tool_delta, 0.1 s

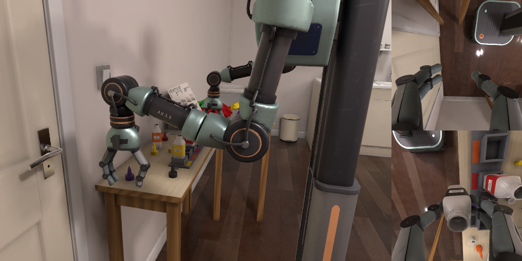R 89 379 1351, 0 100 1, -97 -1 26, 40, tips 0 -28 145, 12 29 146, -12 29 146. L -177 340 680, 0 100 0, 96 0 -26, 56, tips 0 37 145, 12 -36 147, -12 -36 147. Base. Camera 513, 1 28 96, 100 -2 0

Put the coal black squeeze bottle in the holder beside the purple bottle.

R499500501500500500485t500530487i500475492m500475492 L501499500500500500501t500501500i500500500m500500500 B510466501
